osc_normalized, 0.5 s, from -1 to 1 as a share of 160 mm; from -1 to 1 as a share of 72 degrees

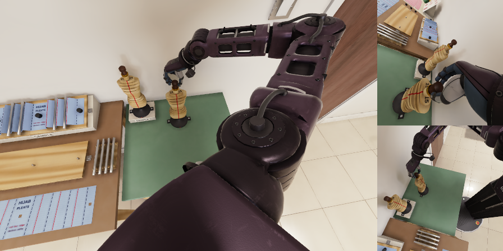R 429 -355 291, 0 -1 -100, 93 36 0, 25, tips 12 20 105, 20 58 105, 5 57 105, -8 34 55, -18 33 50. Base. Head -49 61. Camera 93 -54 739, 32 -37 -87, -76 -65 0

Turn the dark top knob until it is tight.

[-0.002, 0.001, 0.001, 0.001, 0.000, -0.003, 0.89, 0.019, 0.181, -0.071, -0.016, -0.103, -0.032, -0.004, -0.087, -0.041, 0.000, 0.000, -0.018, 0.004, 0.003, -0.020, 0.000, 0.000, 0.000, 0.000, 0.000]
